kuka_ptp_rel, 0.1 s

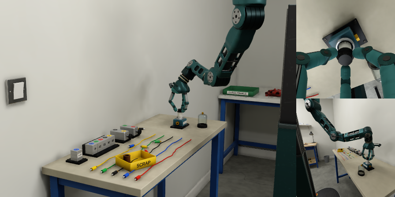R joints 49 32 70 38 -89 111, 453 -334 99, 0 0 -100, -92 -40 1, 30, tips 0 -25 152, 20 11 152, -20 12 152. Torso joints 824. Base. Camera -99 1541 519, 36 -91 -18, -93 -37 0

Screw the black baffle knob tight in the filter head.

PTP_REL {A1 -0.08, A2 3.34, A3 -6.25, A4 -0.22, A5 -5.10, A6 -10.71}
GRIP(23.4)
